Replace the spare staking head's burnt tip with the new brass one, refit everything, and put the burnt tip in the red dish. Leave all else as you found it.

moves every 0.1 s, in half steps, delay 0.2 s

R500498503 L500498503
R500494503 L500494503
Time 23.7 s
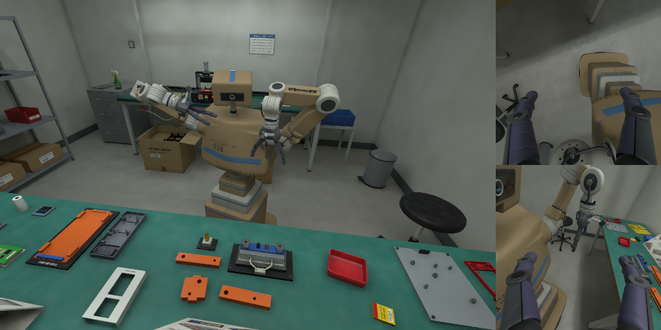C531 R465584479592538490495488401126t500426646i500574647e372573539 L528623468500600500409500542127t500575646i500426647e584559480

R500486503e498496496 L500488503e500484516
R502476504e498488496 L500478503e502468525
R502468504e498478496 L502468504e500458524
R502460504e500470497 L500458503e499450526
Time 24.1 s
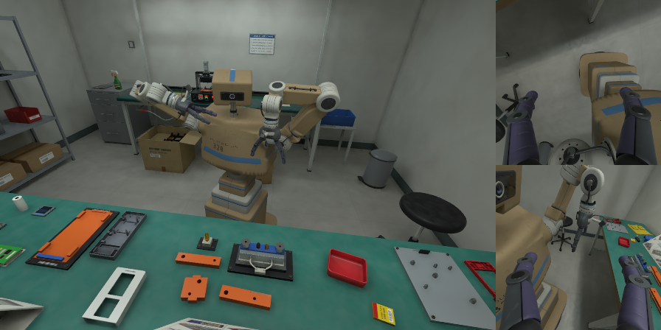C531 R465581479592538491495488401126t500426646i500574647e372571539 L528621468500600500409500542127t500575646i500426647e584556483

R500452503e501464496 L501450501499500501500e496446529
R500444503e503462497 L501444501e495444530
R500448503499500501500e503462497 L500446503e493446523
R500452503e504460498 L500452503e492450515
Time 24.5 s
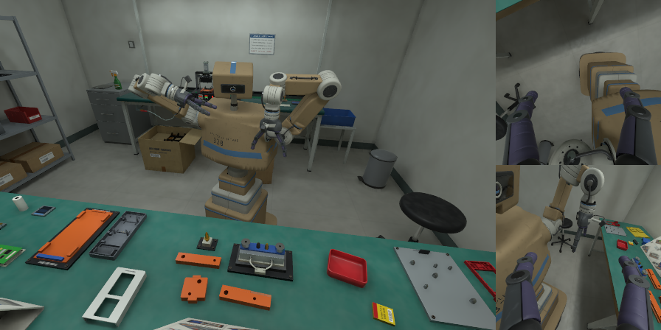C531 R465571479592538491495488401126t500426646i500574647e372564539 L528611468500600500409500542127t500575646i500426647e584545489

R501456501e503462500 L500456503e494452513
R501460501e501464499 L500460503e495454509
R500458503e501464499 L501458501e495454506
R500454503e501460499 L501454501e495452506
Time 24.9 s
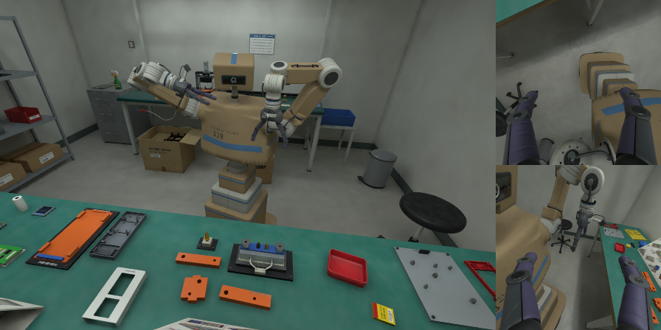C531 R465562479592538490495488401126t500426646i500574647e373555539 L528602469500600500409500542127t500575646i500426647e583535493

R500454503e501460499 L500454503e495452503
R500456503e501460499 L500456503e494454498
R499456501e501460499 L500456503e496456496
R500454500e503460500 L501454501e496456496
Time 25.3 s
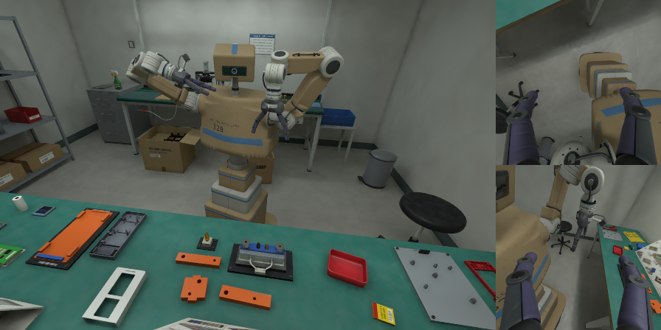C531 R465553479592538490495487401126t500426646i500574647e373547539 L528592468500600500409500542127t500575646i500426647e583525494

R501458501e501462499 L501458501e496458496
R502458504e501462499 L500458503e496458496
R500456503e501460499 L499456501e496456496
R500454503e501460499 L499454501e493456496
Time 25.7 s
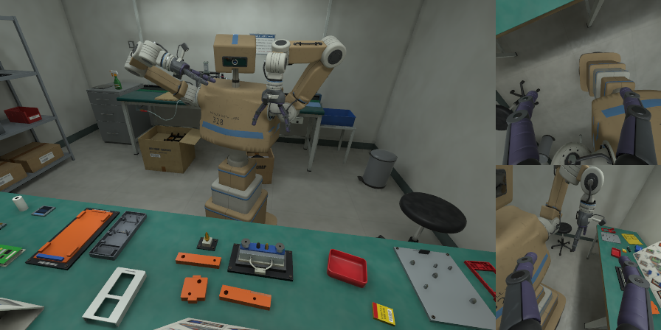C531 R465544479592538490495488401126t500426646i500574647e373538539 L528583468500600500409500542127t500575646i500426647e583516494

R500456503e501462499 L500456503e494456498
R500456503e501462499 L500458503e496458496
R500458503e501462499 L500460503e497458495
R501456501501500499500e500462497 L501456501e496456496
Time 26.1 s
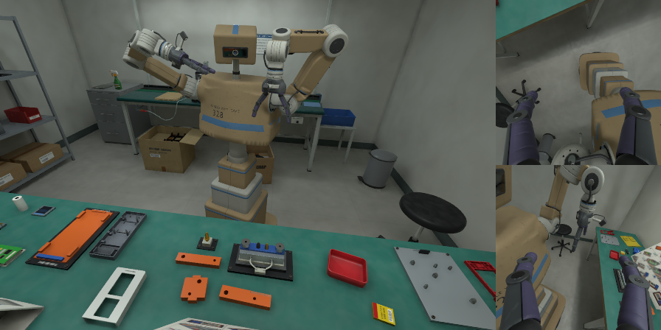C531 R465535479592538490495488401126t500426646i500574647e374530539 L528574468500600500409500542127t500575646i500426647e582507493

R501458501e500462497 L501456501e496456496
R499462501e500464497 L500462503e497458492
R499470501e497466497 L500470503e498462487
R500480503e497480497 L500480503e498474490
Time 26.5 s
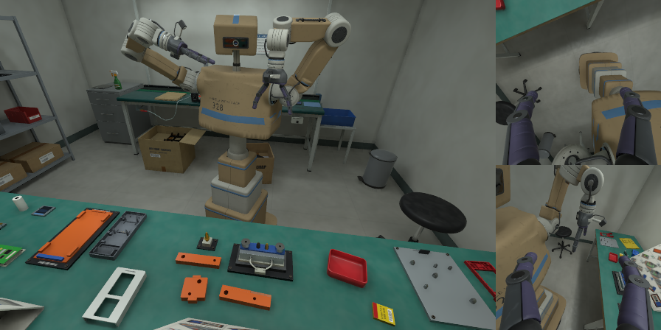C531 R465526479592538491495488401126t500426646i500574647e373521538 L528566468500600500409500542127t500575646i500426647e582498493

R500490503 L500490503500500500500
hold
hold
hold
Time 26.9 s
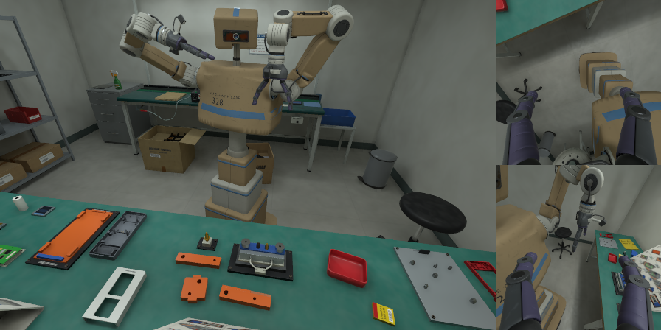C531 R465524479592538491495488401126t500426646i500574647e373519538 L528564468500600500409500542127t500575646i500426647e583494492

hold
B501501501
B506506504
B513512509
B520519514
